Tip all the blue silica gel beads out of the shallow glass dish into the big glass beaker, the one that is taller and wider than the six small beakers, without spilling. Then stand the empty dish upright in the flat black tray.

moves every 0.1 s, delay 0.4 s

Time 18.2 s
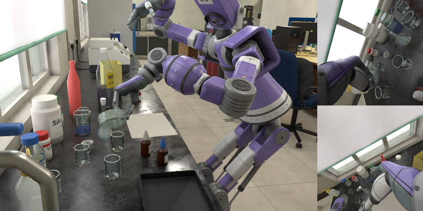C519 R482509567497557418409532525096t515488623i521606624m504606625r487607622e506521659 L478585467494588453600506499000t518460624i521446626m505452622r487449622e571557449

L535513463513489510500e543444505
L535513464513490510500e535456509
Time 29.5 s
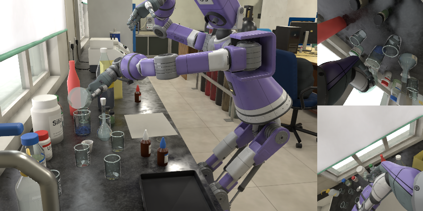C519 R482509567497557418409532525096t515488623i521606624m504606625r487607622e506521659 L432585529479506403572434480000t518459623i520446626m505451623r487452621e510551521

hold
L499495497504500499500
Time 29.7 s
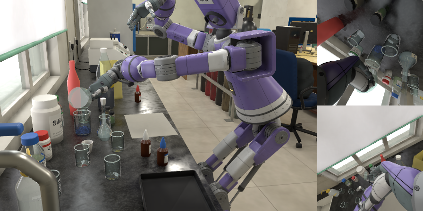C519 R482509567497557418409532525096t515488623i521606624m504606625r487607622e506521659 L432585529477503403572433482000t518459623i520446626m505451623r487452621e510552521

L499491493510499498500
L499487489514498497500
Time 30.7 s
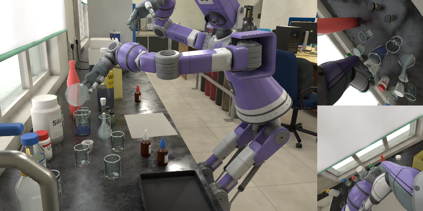C519 R482509567497557418409532525096t515488623i521606624m504606625r487607622e506521659 L432577521484541410569440460000t518459623i520446626m505451623r487452621e511546507

L516502470514490508500
L518503469514490509500
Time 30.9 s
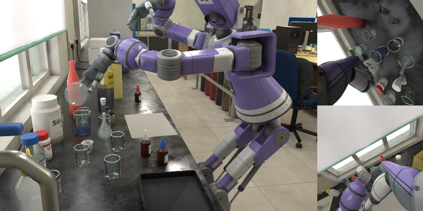C519 R482509567497557418409532525096t515488623i521606624m504606625r487607622e506521659 L433575517485550415571445456000t518459623i520446626m505451623r487452621e512546504

L519504470513490508500e524510463
L521505468513490508500e528510463
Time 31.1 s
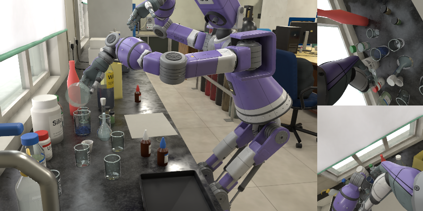C519 R482509567497557418409532525096t515488623i521606624m504606625r487607622e506521659 L437575510489561422577456454000t518459623i520446626m505451623r487452621e516548492

L522505468513490508500e531511465
L525506467514489509500
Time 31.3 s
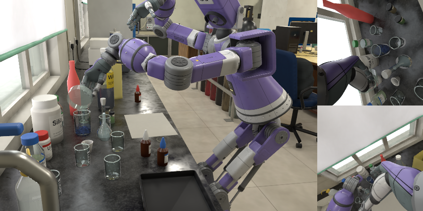C519 R482509567497557418409532525096t515488623i521606624m504606625r487607622e506521659 L441576504490569428583466456000t518459623i520446626m505451623r487452621e521551483

L527507467513490509500
L528508466513490508500
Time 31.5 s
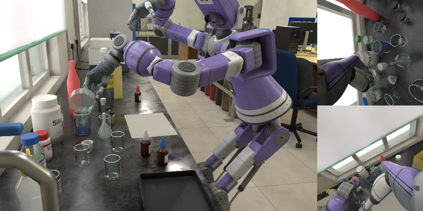C519 R482509567497557418409532525096t515488623i521606624m504606625r487607622e506521659 L445577497491575434588475459000t518459623i520446626m505451623r487452621e527553475

L530509465514490508500t492470483m500505497r503508496
L532509465514490509500
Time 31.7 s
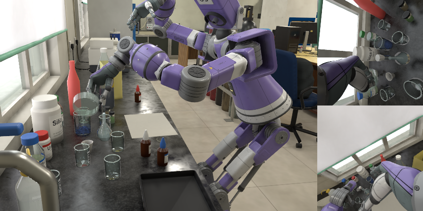C519 R482509567497557418409532525096t515488623i521606624m504606625r487607622e506521659 L449578492491579440591483463000t518459623i520446626m505451623r487452621e531555471

L535510464513489509500
L536512463513489508500m500506497r501506496
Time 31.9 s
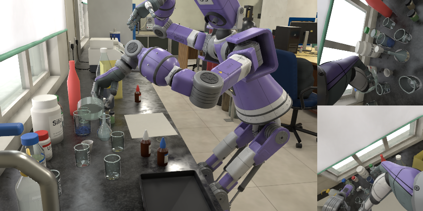C519 R482509567497557418409532525096t515488623i521606624m504606625r487607622e506521659 L457581484489585449595495470000t518459623i520446626m505451623r487452621e544558461

L536512464513490508500
L538512463514490509500
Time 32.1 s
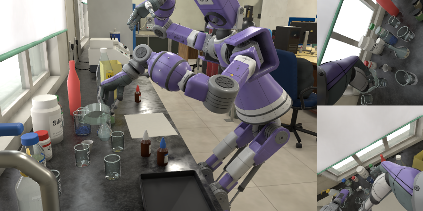C519 R482509567497557418409532525096t515488623i521606624m504606625r487607622e506521659 L463583476487590458597504477000t518459623i520446626m504451623r488452621e556559455

L538512464513490509500
L538512464513490508500m501507496r500505497
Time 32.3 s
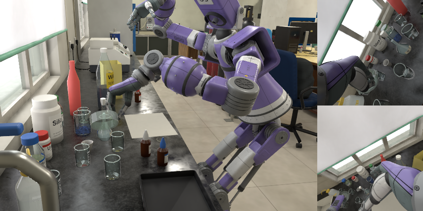C519 R482509567497557418409532525096t515488623i521606624m504606625r487607622e506521659 L469585471485592463598510484000t518459623i520446626m504451623r489452621e562558452

L539512463514490509500e545448504
L539512463514490509500e537459508
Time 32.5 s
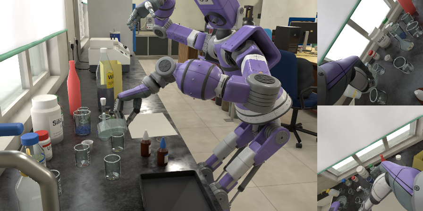C519 R482509567497557418409532525096t515488623i521606624m504606625r487607622e506521659 L479588461480594474598520495000t518459623i520446626m503451623r489451621e583550446

L539512462514490509500
L539513464513490508500
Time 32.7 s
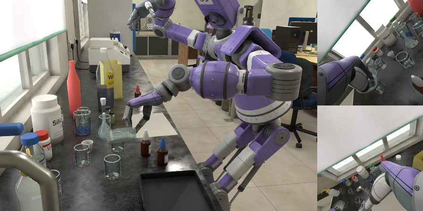C519 R482509567497557418409532525096t515488623i521606624m504606625r487607622e506521659 L487591454476595481597525505000t518459623i520446626m503451623r488451621e594539445

L540513463514490508500
L539515465514490508500
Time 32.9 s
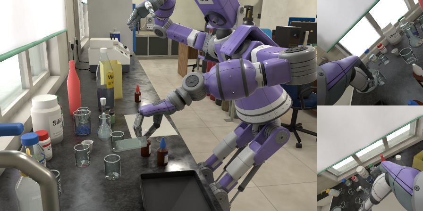C519 R482509567497557418409532525096t515488623i521606624m504606625r487607622e506521659 L495594446470595489594531515000t518459623i520446626m503452623r488451621e603530447

L538520467513490508500
L531527473512491507500m502507495r501506497
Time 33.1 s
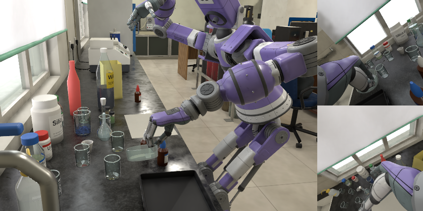C519 R482509567497557418409532525096t515488623i521606624m504606625r487607622e506521659 L504596438465594496590535525000t518459623i520446626m503452623r488451621e609527449

L523532480510492506500
L513531488506495504500
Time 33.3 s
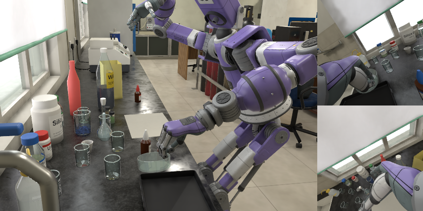C519 R482509567497557418409532525096t515488623i521606624m504606625r487607622e506521659 L512599431459591503586537535000t518459623i520446626m503452623r488451621e617530451

L506528495504497503500
L502522498
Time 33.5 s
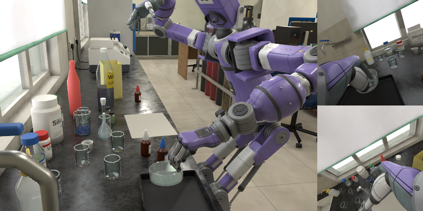C519 R482509567497557418409532525096t515488623i521606624m504606625r487607622e506521659 L517603426455589507582539542000t518459623i520446626m503452623r488451621e620533452

L501514500501499501500
L500507500501499500500
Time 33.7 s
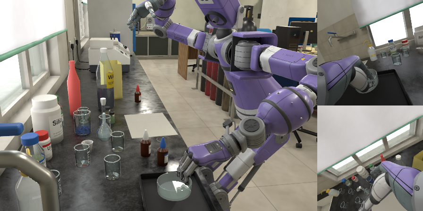C519 R482509567497557418409532525096t515488623i521606624m504606625r487607622e506521659 L522611422450586511578539550000t518459623i520446626m504451623r487451621e624544454

hold
hold
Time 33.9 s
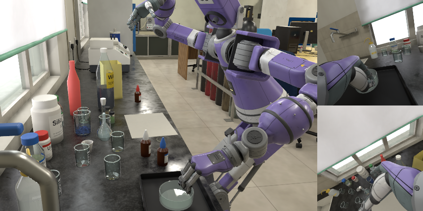C519 R482509567497557418409532525096t515488623i521606624m504606625r487607622e506521659 L522616421449585512576539551000t518459623i520446626m504451623r487451621e624549455

hold
Lt495484493i500514494m501503498r501503499
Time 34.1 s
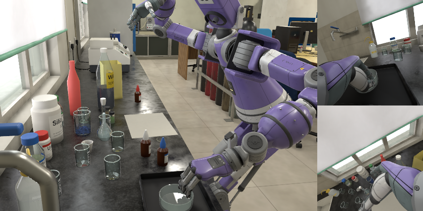C519 R482509567497557418409532525096t515488623i521606624m504606625r487607622e506521659 L522617422448584512576540552000t518459623i520446626m504451623r487451620e624550455

Lt499500500i500501500m500501500r500501500
Lt500501500i499499500m500499500r500499500
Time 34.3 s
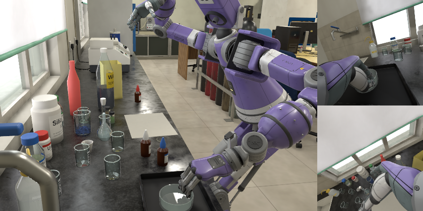C519 R482509567497557418409532525096t515488623i521606624m504606625r487607622e506521659 L522617421448585512576539552000t519459623i521446626m504451623r487451621e624550455

Lt499502500i499499500m500498500r500498499
Lt498502500i500498500m500498500r500498499
Lt499502500i500498500m500497500r500497500
Lt498510500i500490499m499489501r500489501
Lt497512501i500486499m500486502r500485501
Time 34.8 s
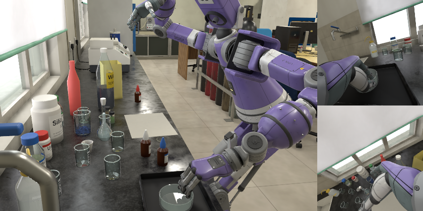C519 R482509567497557418409532525096t515488623i521606624m504606625r487607622e506521659 L522617421448585512576539552000t519460623i520444626m504450623r487450621e624551455

Lt498509501i501492499
Lt498504501i501498500
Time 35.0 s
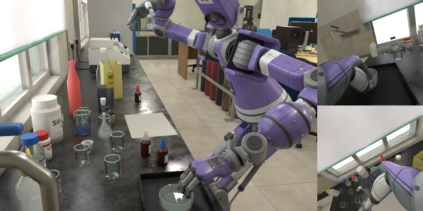C519 R482509567497557418409532525096t515488623i521606624m504606625r487607622e506521659 L522618421448585512576539552001t518462623i520443626m504449623r487448620e623551455

Lm500498500
Li500501500
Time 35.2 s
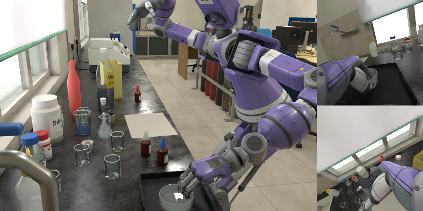C519 R482509567497557418409532525096t515488623i521606624m504606625r487607622e506521659 L522618421448585512576539553006t518464623i520440626m503445623r487445621e623551455

L500493500i500501500
L500480500
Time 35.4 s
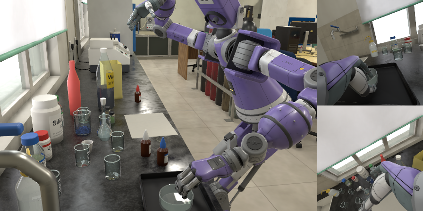C519 R482509567497557418409532525096t515488623i521606624m504606625r487607622e506521659 L522618421448585512576539553024t516473624i521432625m504435625r487434621e623551455

L501466502t500505500i500495500m501494500r500494500
L503455505t500511500i500489500m501488500r500488500
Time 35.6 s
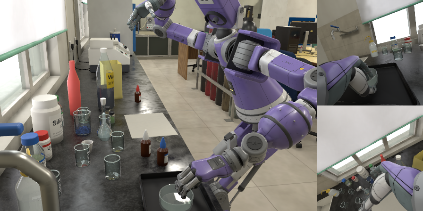C519 R482509567497557418409532525096t515488623i521606624m504606625r487607622e506521659 L522618421448585512576539552025t515473624i521433625m503434625r487433621e623551455

L507450511t500516500i500484500m500484500r500484500
L511451518t500514500i500487500m500487500r500487500
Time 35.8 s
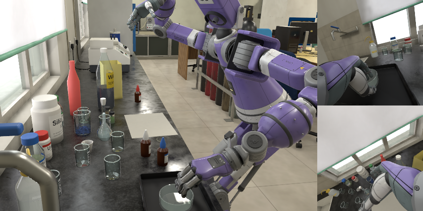C519 R482509567497557418409532525096t515488623i521606624m504606625r487607622e506521659 L522616421448585512576539552025t515473624i521433625m503434625r487433621e624550455

L512456520i500492500
L512463519
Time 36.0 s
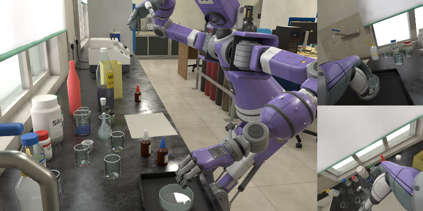C519 R482509567497557418409532525096t515488623i521606624m504606625r487607622e506521659 L523604422449585512576539553035t515478624i521428625m504428625r487427622e626539455

L509475515
L504489507
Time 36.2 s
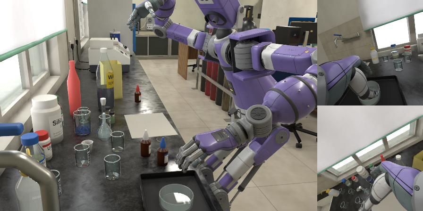C519 R482509567497557418409532525096t515488623i521606624m504606625r487607622e506521659 L525596425449585512576538553051t515486625i521420625m504419625r487419622e627534456

hold
hold
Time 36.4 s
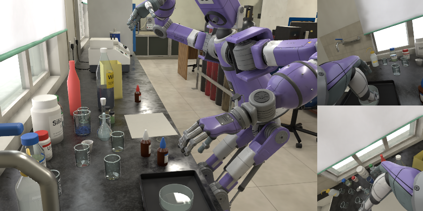C519 R482509567497557418409532525096t515488623i521606624m504606625r487607622e506521659 L527587429449585512576539553061t515491625i521415625m504415625r487415622e631526460

hold
hold
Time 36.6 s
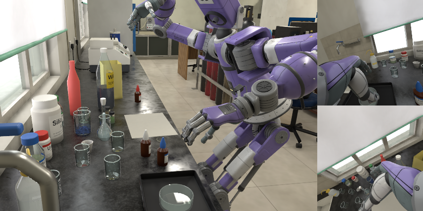C519 R482509567497557418409532525096t515488623i521606624m504606625r487607622e506521659 L529583432449585512576539553062t515492624i521415625m504415625r487414622e634520463

hold
hold
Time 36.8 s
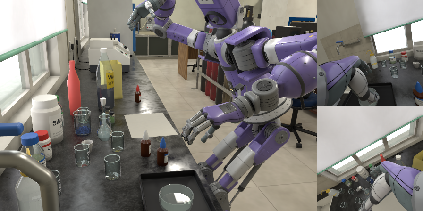C519 R482509567497557418409532525096t515488623i521606624m504606625r487607622e506521659 L529583432449585512576539553062t515492624i521415625m504415625r487414622e634520463

hold
hold
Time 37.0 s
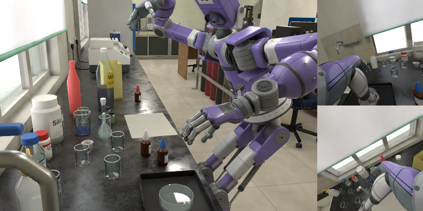C519 R482509567497557418409532525096t515488623i521606624m504606625r487607622e506521659 L529583432449585512576539552062t515492624i521415625m504415625r487414622e634520463

hold
hold
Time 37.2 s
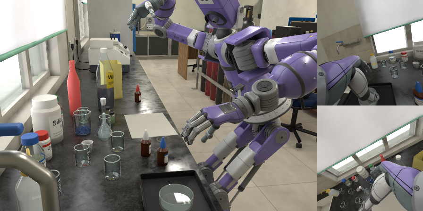C519 R482509567497557418409532525096t515488623i521606624m504606625r487607622e506521659 L529583432449585512576539552062t515492624i521415625m504415625r487414622e634520463

hold
hold
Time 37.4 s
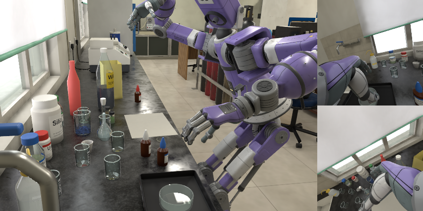C519 R482509567497557418409532525096t515488623i521606624m504606625r487607622e506521659 L529583432449585512576539552062t515492624i521415625m504415625r487414622e634520463

hold
hold
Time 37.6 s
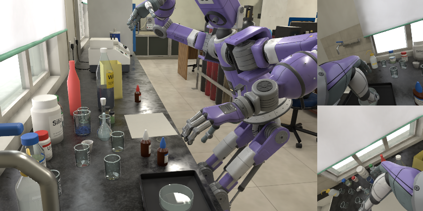C519 R482509567497557418409532525096t515488623i521606624m504606625r487607622e506521659 L529583432449585512576539552062t515492624i521415625m504415625r487414622e634520463

done
